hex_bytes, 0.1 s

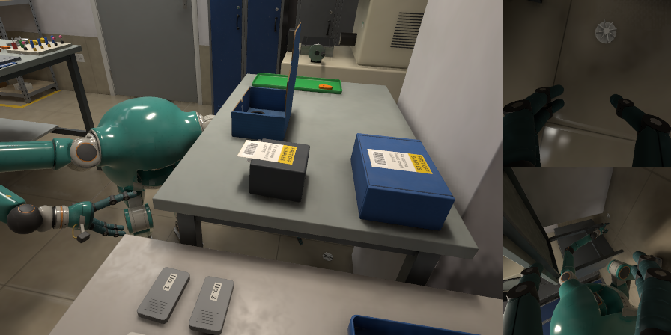R -350 607 682, 79 34 50, -39 92 -2, 126, tips 0 -75 146, 12 74 147, -12 74 147. L 285 1143 1146, 30 95 0, -2 1 -100, 68, tips 0 43 146, 12 -42 147, -12 -42 147. Base. Camera 1246, 2 54 84, 100 -3 0

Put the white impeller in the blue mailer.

80080080080080080000080080080080080080080080080080080080080080080075680080080080080080080080080084A863800
